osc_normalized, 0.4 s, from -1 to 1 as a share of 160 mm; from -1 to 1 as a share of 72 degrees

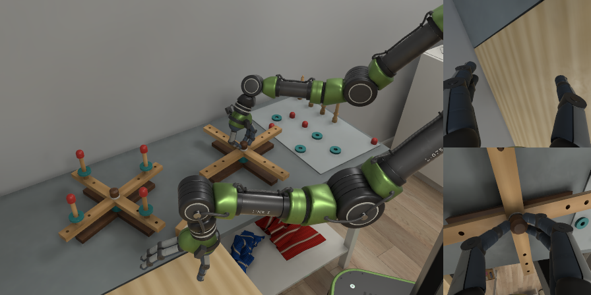R 666 -176 96, -9 -13 -99, -57 -81 16, 19, tips 0 -18 143, 12 17 145, -12 20 145. L 672 472 196, 49 20 -85, -78 -33 -53, 126, tips 0 75 145, 12 -74 147, -12 -74 147. Base. Camera 398 1017 1033, 22 -76 -62, -96 -29 1

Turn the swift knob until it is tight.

[0.015, 0.000, 0.046, 0.000, 0.000, 0.000, 0.89, 0.000, -0.176, 0.091, 0.000, 0.150, 0.064, 0.000, 0.165, 0.069, 0.000, 0.000, 0.000, 0.000, 0.000, 0.000, -1.00, 0.000, 0.000, 0.000, 0.000, 0.000, 0.000, 0.000, 0.000, 0.000, 0.000, 0.000, 0.000]
